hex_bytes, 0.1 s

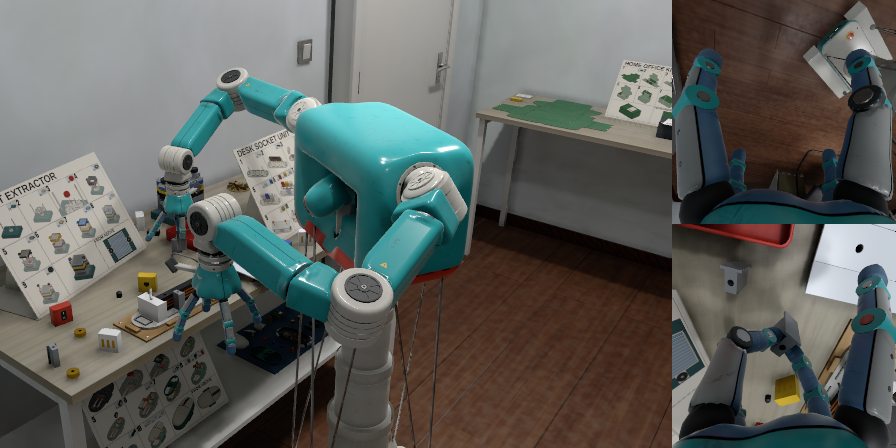R -381 825 1702, 1 100 1, 37 1 -93, 7, tips 0 -11 123, 81 0 120, 0 9 122, -85 0 118. L -181 694 1064, 0 100 0, -44 0 90, 126, tips 0 73 123, 73 0 123, 0 -73 123, -73 0 123. Base. Camera 912, 2 41 91, 100 -4 0

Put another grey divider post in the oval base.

7A79267647FA80695FFFF800800800800800800800800800800800800800800800800800800000800800800800800800800800800800800800800800800
